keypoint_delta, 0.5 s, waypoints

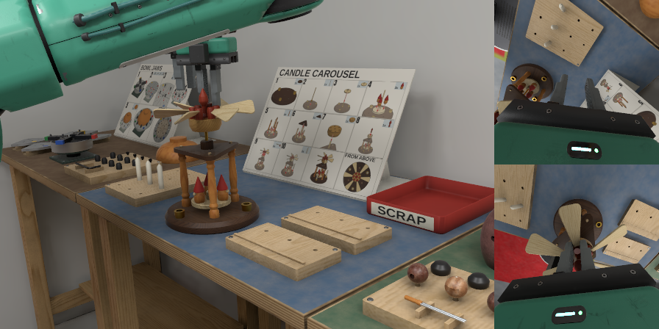R -80 128 1036, 0 100 2, 93 1 -36, 13. L -151 111 1253, 0 100 0, 52 0 86, 32. Base. Camera 362, -1 24 97, 100 6 0

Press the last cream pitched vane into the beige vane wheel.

R500512500512500496488500505 L500500500 B500500500
